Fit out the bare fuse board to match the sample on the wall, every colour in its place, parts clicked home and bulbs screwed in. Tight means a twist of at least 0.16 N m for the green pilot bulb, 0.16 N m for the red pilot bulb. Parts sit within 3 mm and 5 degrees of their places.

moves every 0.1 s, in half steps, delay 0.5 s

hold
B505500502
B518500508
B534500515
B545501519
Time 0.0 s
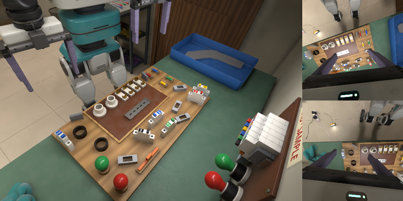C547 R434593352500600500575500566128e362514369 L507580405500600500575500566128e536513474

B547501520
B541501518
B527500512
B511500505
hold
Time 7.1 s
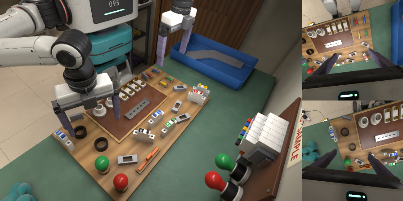C547 R467615326500600501588500548128e394561335 L529594394500600500570500571128e553527465

R500516500498500500460 L496512515500500500460
R500534500498500500460 L494528534500498500460
R498556500500500500460 L489546555500496500460
R498574498500500500460 L486560571500496500460
R500580500500500500460 L483568580500496500460
R500576502e498516500 L484568584500494500460
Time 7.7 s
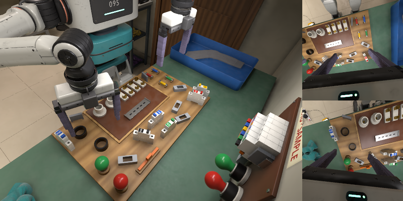C547 R468616326500600500588500548128e394561335 L529595395500600500570500571128e554527466

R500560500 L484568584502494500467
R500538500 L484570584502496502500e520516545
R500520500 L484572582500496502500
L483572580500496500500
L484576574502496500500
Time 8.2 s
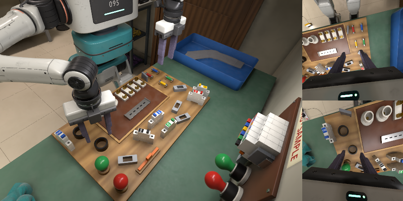C547 R468635326500600500588500548060e393567335 L525611414500600499567500574040e561531479

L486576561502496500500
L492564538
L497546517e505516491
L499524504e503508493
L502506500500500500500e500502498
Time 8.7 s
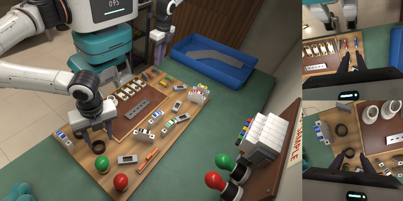C547 R468640326500600500588500548060e393568335 L520631435500600500564500577025e566538489

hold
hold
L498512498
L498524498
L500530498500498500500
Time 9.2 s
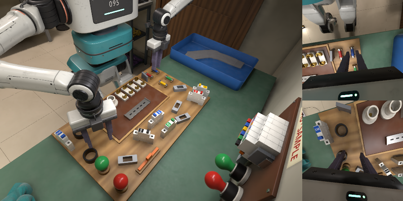C547 R468640326500600500588500548060e393568335 L519642441500600500563500578025e568543489

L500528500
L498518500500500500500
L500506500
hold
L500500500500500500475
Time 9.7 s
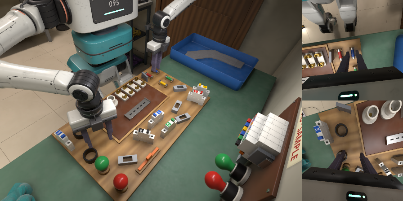C547 R468640326500600500588500548060e393568335 L519646440500600500563500578025e568545486

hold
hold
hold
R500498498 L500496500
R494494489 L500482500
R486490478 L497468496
